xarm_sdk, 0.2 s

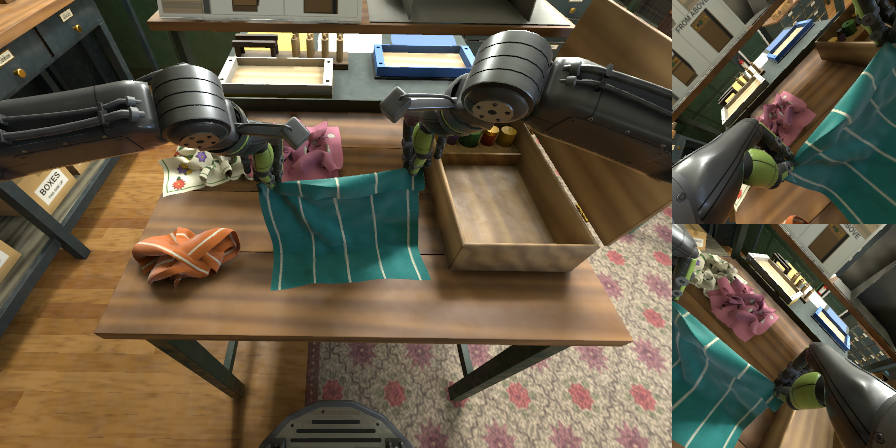R 493 -117 177, 0 -1 -100, 98 20 0, 0, tips 16 40 125, 21 52 126, 5 51 126, -12 47 121, -28 49 110. L 484 119 149, 1 0 -100, -97 22 -1, 0, tips 16 -41 123, 23 -53 126, 5 -50 126, -12 -47 122, -28 -49 109. Base. Head 0 52. Camera 99 14 521, 61 -1 -79, 0 -100 1
right.set_servo_cartesian([492.8, -117.1, 177.2, -180.0, 0.5, 101.6])
right.set_gripper_position(0)
right.move_thumb(16.2, 39.5, 125.2)
right.move_index(21.2, 52.0, 126.2)
right.move_middle(5.2, 50.6, 126.3)
right.move_ring(-12.2, 47.1, 121.2)
right.move_little(-28.0, 49.3, 109.6)
left.set_servo_cartesian([484.4, 119.4, 148.9, -179.7, 0.1, -103.0])
left.set_gripper_position(0)
left.move_thumb(15.6, -41.3, 123.4)
left.move_index(22.7, -52.7, 126.4)
left.move_middle(4.6, -50.3, 126.3)
left.move_ring(-12.3, -47.3, 121.9)
left.move_little(-27.9, -49.3, 109.5)
base.move(0.0, 0.0, 0.0)
head.move(0.0, 51.9)

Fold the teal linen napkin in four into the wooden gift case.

right.set_servo_cartesian([510.0, -117.9, 165.8, -180.2, 0.5, 101.6])
right.move_thumb(18.5, 73.0, 108.7)
right.move_index(19.0, 33.2, 117.2)
right.move_middle(5.0, 39.5, 120.3)
right.move_ring(-12.2, 47.0, 121.2)
right.move_little(-27.9, 49.3, 109.6)
left.set_servo_cartesian([498.0, 119.6, 138.3, -179.6, 0.2, -103.0])
left.move_thumb(18.4, -68.1, 110.2)
left.move_index(18.9, -32.5, 117.1)
left.move_middle(5.3, -39.4, 120.9)
left.move_ring(-12.3, -47.9, 121.8)
left.move_little(-27.5, -49.5, 109.4)
base.move(-0.1, 0.0, 0.0)
